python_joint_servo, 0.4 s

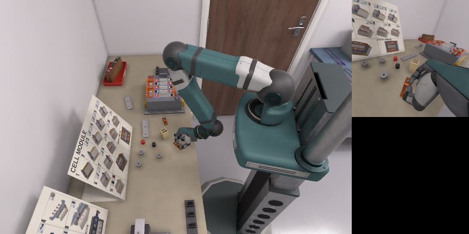R joints 11 78 138 -81 42, 380 -26 45, 33 35 -88, 73 -69 0, 0, tips 17 35 106, 19 56 108, 6 44 63. Torso joints 845. Base. Camera 244 579 936, 16 -65 -74, -97 -22 -1
arm.servo_j([0.187, 1.361, 2.404, -1.417, 0.740])
arm.gripper.move(0.000)
arm.move_thumb(0.017, 0.035, 0.106)
arm.move_index(0.019, 0.056, 0.108)
arm.move_middle(0.006, 0.044, 0.063)
torso.move(0.845)
base.move(0.000, 0.000, 0.000)

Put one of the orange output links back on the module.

arm.servo_j([0.422, 1.210, 2.412, -1.285, 0.758])
arm.move_thumb(0.018, 0.039, 0.104)
arm.move_index(0.020, 0.051, 0.105)
